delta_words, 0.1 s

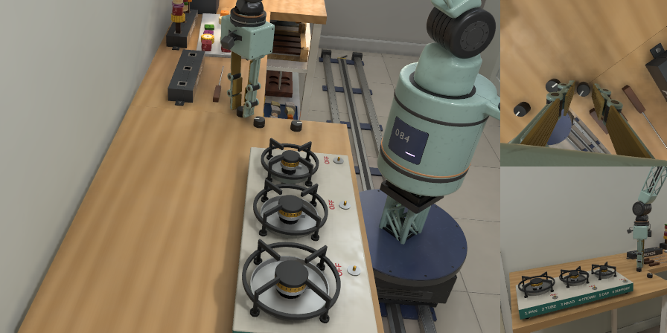R 27 711 1268, 0 100 1, -66 0 75, 41. Base. Camera 743, 4 59 81, 100 -7 0

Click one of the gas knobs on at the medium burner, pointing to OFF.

R right 0 tipaway 0 close 20 B500500500
